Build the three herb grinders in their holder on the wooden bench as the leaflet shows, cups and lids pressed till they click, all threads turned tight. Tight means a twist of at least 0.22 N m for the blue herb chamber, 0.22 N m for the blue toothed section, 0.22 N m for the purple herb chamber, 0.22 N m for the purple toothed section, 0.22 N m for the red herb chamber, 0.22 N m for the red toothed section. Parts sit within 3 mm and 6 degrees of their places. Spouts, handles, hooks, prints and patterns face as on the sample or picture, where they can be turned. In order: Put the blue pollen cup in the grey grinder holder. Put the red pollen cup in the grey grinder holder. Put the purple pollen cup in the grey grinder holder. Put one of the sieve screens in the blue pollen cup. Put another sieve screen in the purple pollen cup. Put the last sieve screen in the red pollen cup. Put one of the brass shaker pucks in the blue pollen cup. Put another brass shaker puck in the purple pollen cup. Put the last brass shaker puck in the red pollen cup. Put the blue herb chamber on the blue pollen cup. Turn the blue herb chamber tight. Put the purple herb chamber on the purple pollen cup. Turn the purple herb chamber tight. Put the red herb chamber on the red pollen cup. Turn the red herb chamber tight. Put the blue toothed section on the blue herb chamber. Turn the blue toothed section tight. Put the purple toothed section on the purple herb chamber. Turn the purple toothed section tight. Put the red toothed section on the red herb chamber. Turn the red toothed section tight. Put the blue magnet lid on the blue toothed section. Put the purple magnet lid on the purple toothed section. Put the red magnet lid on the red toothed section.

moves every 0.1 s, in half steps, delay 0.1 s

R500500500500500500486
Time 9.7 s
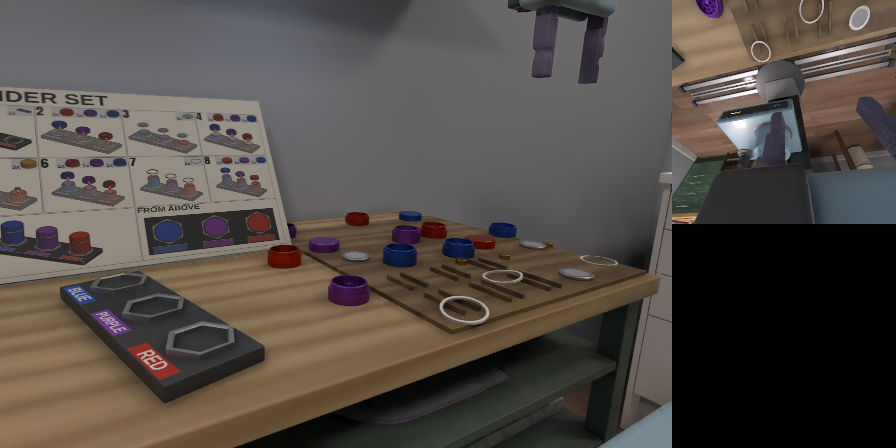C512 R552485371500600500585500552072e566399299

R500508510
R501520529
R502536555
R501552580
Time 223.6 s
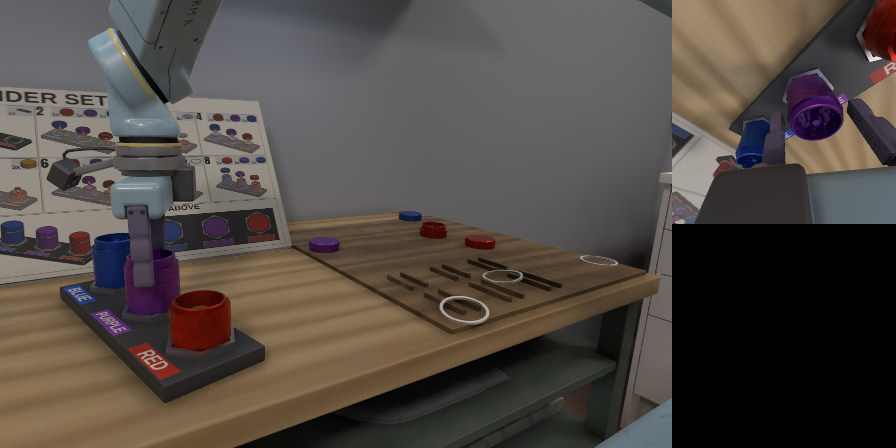C512 R450535368500600500531500405063e502455314

R477500483498392502500
R482498478498392502500
R486500477500392500500e509488514
R491500474500390500500e510486510
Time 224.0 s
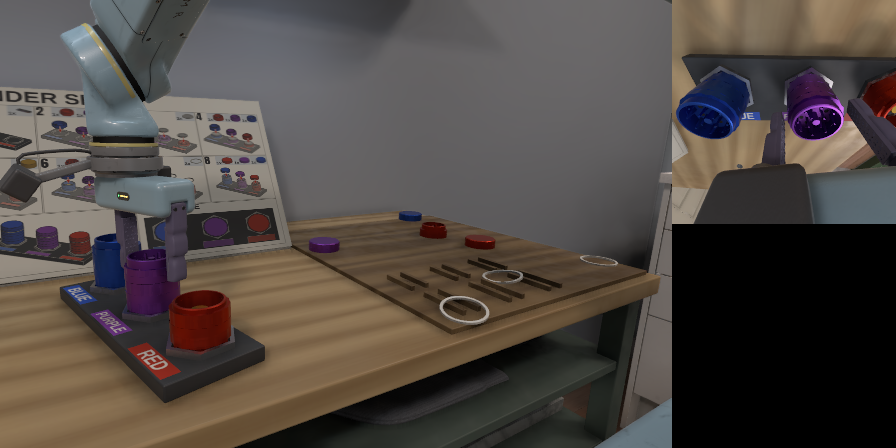C512 R446535364500600500591500458063e505451320

R496500471500392500500
R503498472500392500500
R509500473500392500500
R515500474500390500500
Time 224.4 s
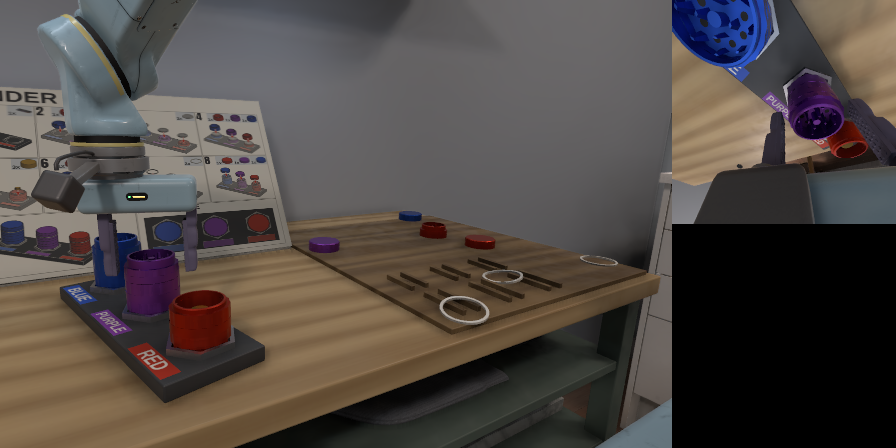C512 R446535358500600500593500538063e508447323

R519498477500392500500
R522498482500390502500
R525500488498394502500
R525500497500408500500
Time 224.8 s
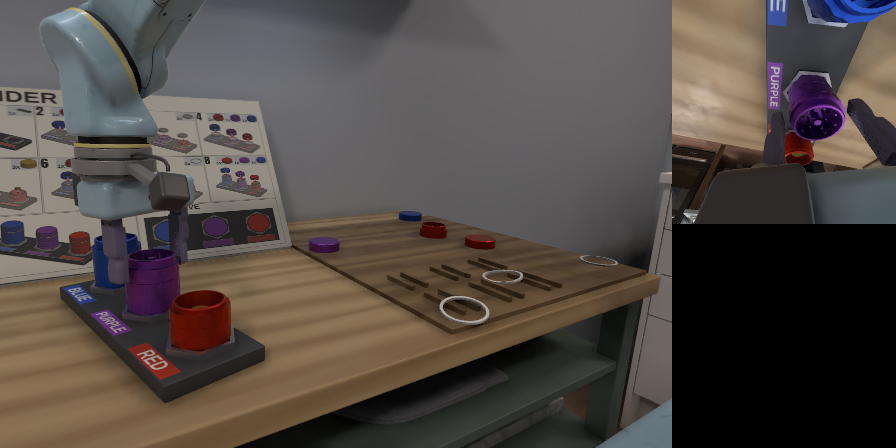C512 R450535354500600500536500593063e513441328

R518500501500428500500
R510500502500458500500
R505500505500486500460
R502500502500498500460
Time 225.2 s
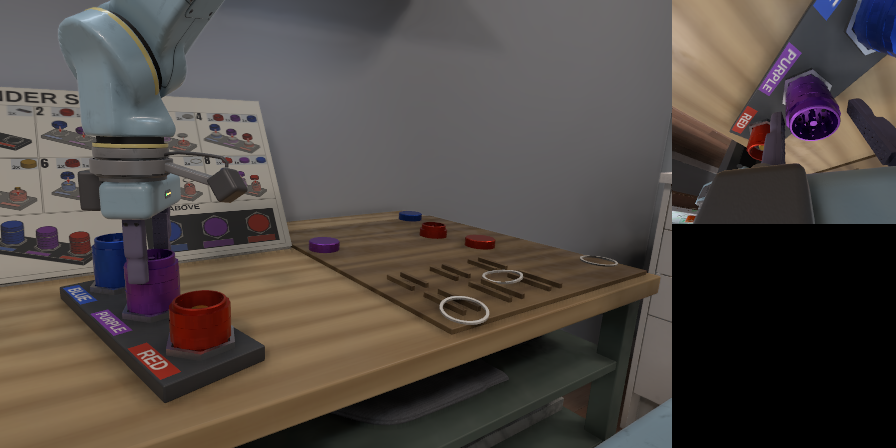C512 R453535354500600500491500600063e517438334

R500500502500500500460
R500500502500502500460
R500500500500502500490
R500500500500500500490
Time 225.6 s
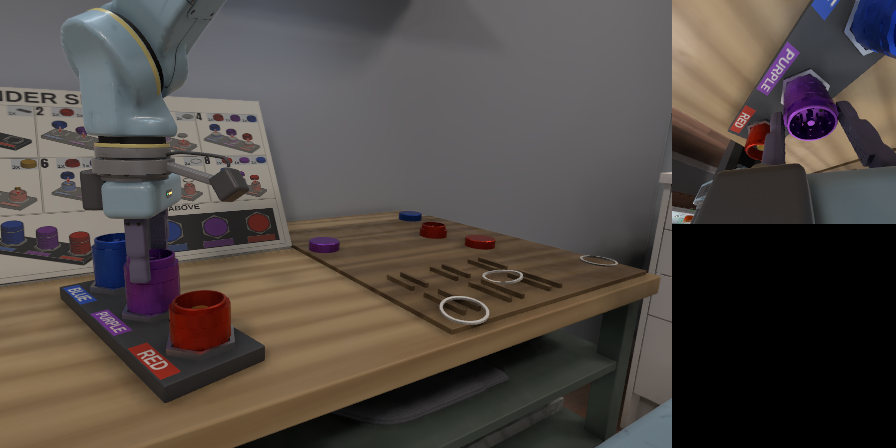C512 R454535355500600500492500600051e517438334

R500500500500500500490
hold
hold
R494500499500524500500
R490500500500550500500
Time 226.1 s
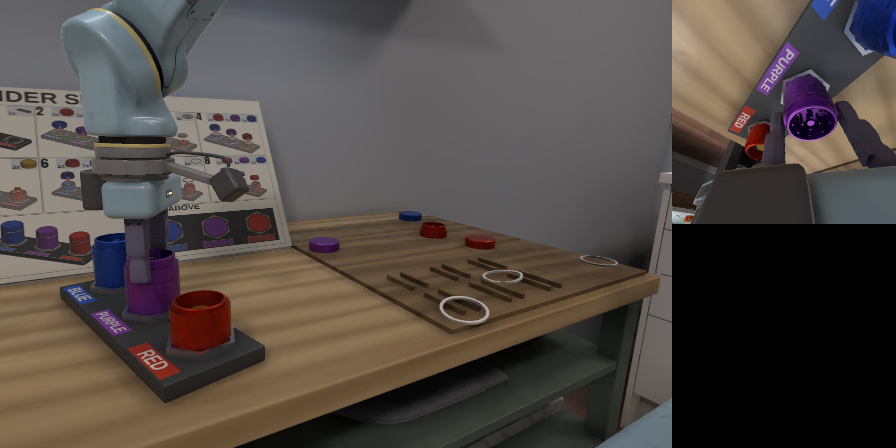C512 R453535355500600500494500600051e517438334

R483500503500574498500e479514470
R480502506500592498500e476520467
R482502511500600500500e477522469
R483502513500600500500
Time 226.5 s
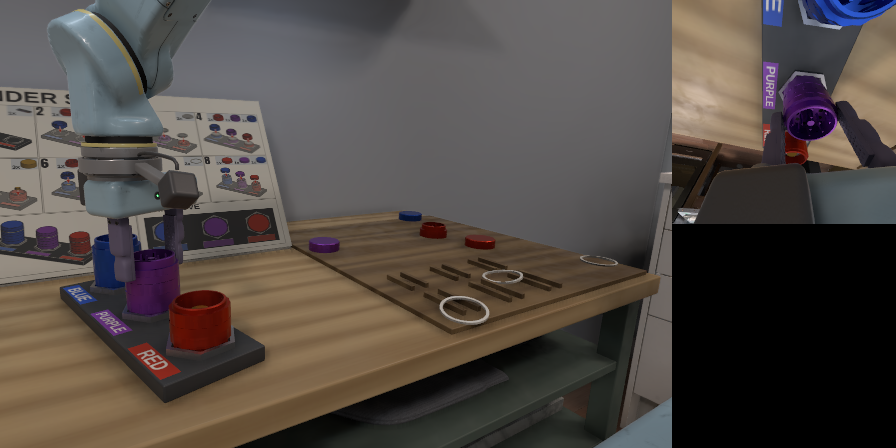C512 R450535355500600500551500586051e513441329

R487502516500600498500
R488502518500602498500
R494502521500604498500
R498502522500602498500
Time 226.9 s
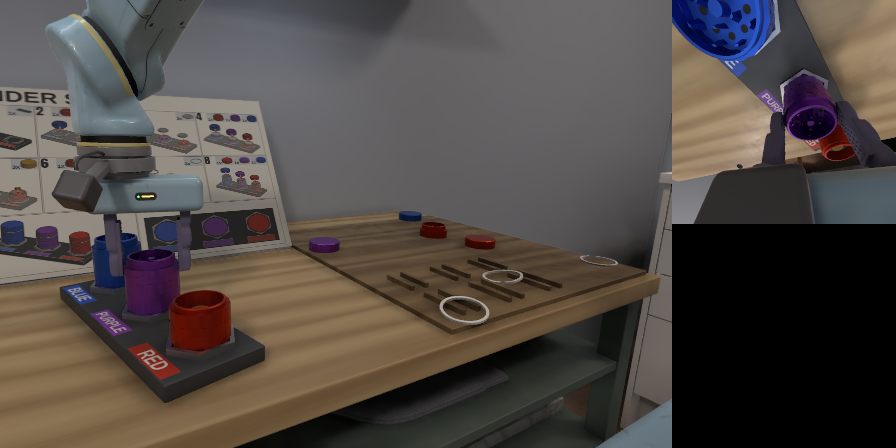C512 R447535359500600500596500527051e509446323

R502502521500600498500
R506502520500600498500
R511502518500600498500
R513502517498598498500
